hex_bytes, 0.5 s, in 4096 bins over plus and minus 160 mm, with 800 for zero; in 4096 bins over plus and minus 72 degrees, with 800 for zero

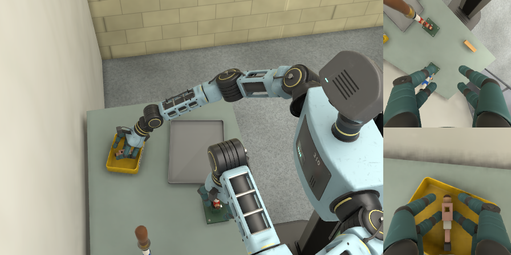R -285 1366 916, -62 77 -19, -29 0 96, 39, tips 18 -28 131, 19 27 131, -19 15 127, -19 -14 127. L 67 983 498, -1 100 0, 76 0 -65, 41, tips 19 29 131, 19 -28 131, -19 -28 131, -19 29 131. Base. Camera 1403, -1 80 60, 100 1 0

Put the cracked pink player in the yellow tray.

8BB73F420800800800A5780080080080080080080089385580076C853800800800800800800A1E800800800800800800800800800800800800800800800
